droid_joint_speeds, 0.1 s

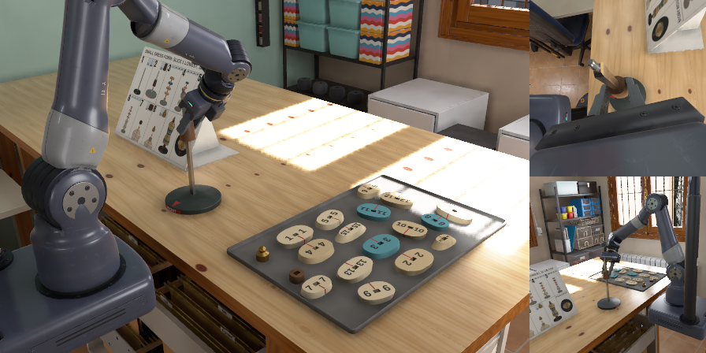R joints -4 25 96 42 73 -117, 425 171 202, -15 63 -76, 97 24 0, 32. Torso joints 589. Base. Camera -228 -888 647, 58 69 -43, 76 -65 -3

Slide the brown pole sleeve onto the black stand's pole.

[0.00, 0.47, 0.20, 0.19, -0.49, -0.50, 0.76, 0.000, 0.000, 0.000, 0.00]
